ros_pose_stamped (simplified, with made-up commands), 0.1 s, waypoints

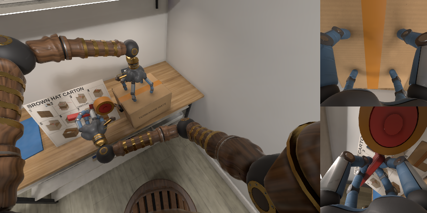R 593 324 191, 90 44 0, -21 42 -88, 17, tips 0 -17 173, 16 16 173, -4 20 175, -17 -13 174. L 739 21 192, 0 0 -100, 33 95 0, 156, tips 0 88 179, 88 0 178, 0 -88 179, -87 0 179. Base. Camera 112 -12 778, 61 -12 -78, -18 -98 0
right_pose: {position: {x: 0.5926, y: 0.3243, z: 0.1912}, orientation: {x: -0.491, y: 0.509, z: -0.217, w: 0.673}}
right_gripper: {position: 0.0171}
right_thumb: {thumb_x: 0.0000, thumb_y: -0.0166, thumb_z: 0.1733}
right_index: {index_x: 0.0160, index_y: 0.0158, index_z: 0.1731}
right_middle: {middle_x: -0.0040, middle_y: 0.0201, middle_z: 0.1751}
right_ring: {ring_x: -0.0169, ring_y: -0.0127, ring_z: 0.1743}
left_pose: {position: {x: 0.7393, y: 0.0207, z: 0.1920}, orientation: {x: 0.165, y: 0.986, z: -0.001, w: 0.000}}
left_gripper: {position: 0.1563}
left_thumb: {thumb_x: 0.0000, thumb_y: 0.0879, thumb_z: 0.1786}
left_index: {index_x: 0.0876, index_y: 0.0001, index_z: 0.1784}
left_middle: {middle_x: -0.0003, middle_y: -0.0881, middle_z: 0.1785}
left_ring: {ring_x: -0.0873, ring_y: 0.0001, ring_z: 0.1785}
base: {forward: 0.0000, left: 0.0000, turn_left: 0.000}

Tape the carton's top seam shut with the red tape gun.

right_pose: {position: {x: 0.6080, y: 0.2917, z: 0.2414}, orientation: {x: -0.403, y: 0.577, z: -0.115, w: 0.701}}
right_gripper: {position: 0.0026}
right_thumb: {thumb_x: -0.0030, thumb_y: 0.0013, thumb_z: 0.1612}
right_index: {index_x: -0.0032, index_y: -0.0175, index_z: 0.1596}
right_middle: {middle_x: 0.0040, middle_y: -0.0129, middle_z: 0.1511}
right_ring: {ring_x: 0.0096, ring_y: 0.0178, ring_z: 0.1550}
left_pose: {position: {x: 0.7388, y: 0.0218, z: 0.1895}, orientation: {x: 0.166, y: 0.986, z: -0.005, w: 0.003}}
left_gripper: {position: 0.1555}
left_index: {index_x: 0.0894, index_y: 0.0022, index_z: 0.1784}
left_middle: {middle_x: -0.0007, middle_y: -0.0879, middle_z: 0.1788}
left_ring: {ring_x: -0.0872, ring_y: 0.0000, ring_z: 0.1792}
base: {forward: 0.0000, left: 0.0001, turn_left: 0.001}
